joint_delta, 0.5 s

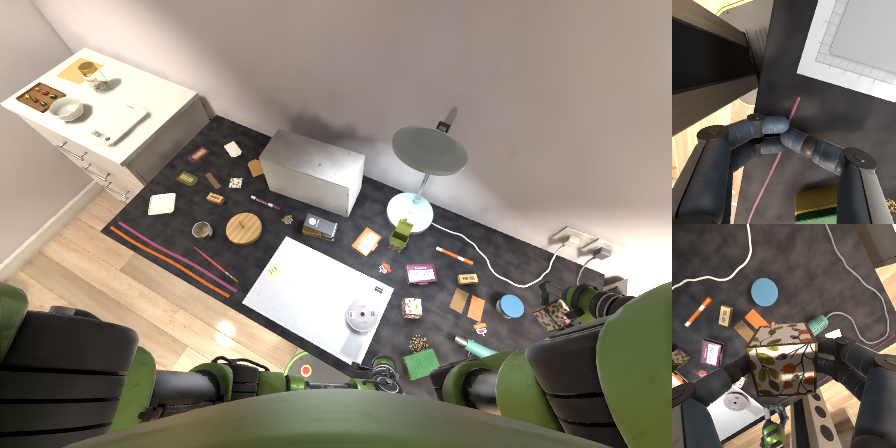R joints 74 -4 116 44 -113 95, 243 -526 266, 2 -3 -100, -89 -46 -1, 50, tips 0 -34 133, 12 34 134, -12 34 134. L joints -92 -2 69 -38 -63 -89, 114 -122 0, -9 3 -100, 95 -30 -9, 0, tips 0 5 129, 12 -4 131, -12 -5 131. Torso joints 778. Base. Head 0 62. Camera 95 -2 1015, 47 0 -88, 0 -100 0

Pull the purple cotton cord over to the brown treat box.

R500500500500500501485t500503499i500497499m500497499 L508503495499506495501t500490496i500509496m500509496 B500500500
